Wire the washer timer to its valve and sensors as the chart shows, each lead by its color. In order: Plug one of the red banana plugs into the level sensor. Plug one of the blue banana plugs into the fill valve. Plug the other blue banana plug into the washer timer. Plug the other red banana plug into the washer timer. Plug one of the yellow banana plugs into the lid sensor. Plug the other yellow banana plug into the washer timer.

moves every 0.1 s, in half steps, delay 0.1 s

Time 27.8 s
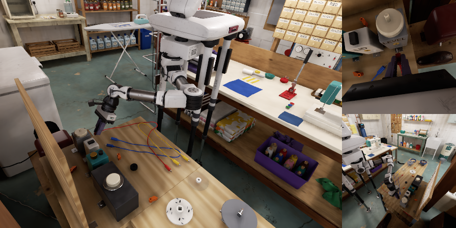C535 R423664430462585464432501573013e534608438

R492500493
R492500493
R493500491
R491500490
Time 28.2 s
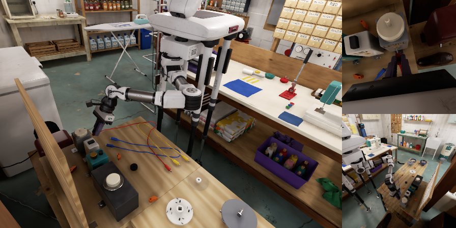C535 R421664428462585464432501573013e532609438

R490500492
R490500492
R491500490
R490500488
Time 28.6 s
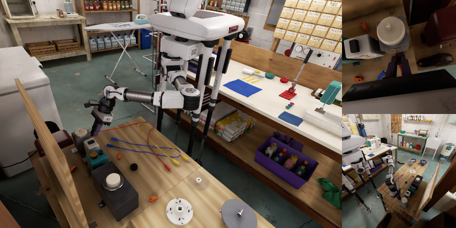C535 R419664427463586464432501573013e531609437

R490500488
R490500488
R488500487
R487500484
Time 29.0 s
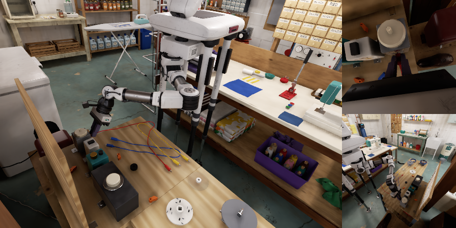C535 R418664426463586465432500573012e529609437

hold
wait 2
R496500494
R499500497
R501500498
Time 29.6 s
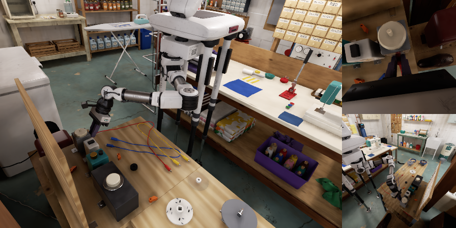C535 R418664425463586465432501573012e529609437

R504500501
hold
hold
R500500500
